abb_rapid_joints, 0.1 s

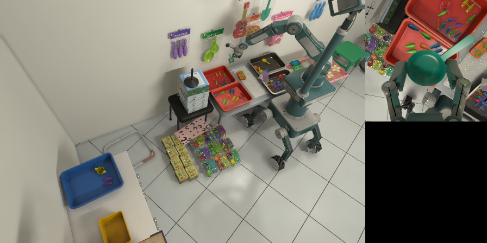R joints -47 44 92 -6 26 14, 451 444 819, 24 19 -95, 62 -79 0, 47. Base. Camera -776 1476 2307, 48 -25 -84, -42 -91 2
MoveAbsJ [-46.7,44.3,91.7,-6.4,26.4,14.0], vmax, fine, tool0;
g_MoveTo 46.9;
Set_base [0.0,0.0,0.0];

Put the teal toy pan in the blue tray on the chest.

MoveAbsJ [-50.0,44.7,85.9,-3.5,31.6,8.1], vmax, fine, tool0;
g_MoveTo 41.0;
Set_base [0.1,0.0,0.0];
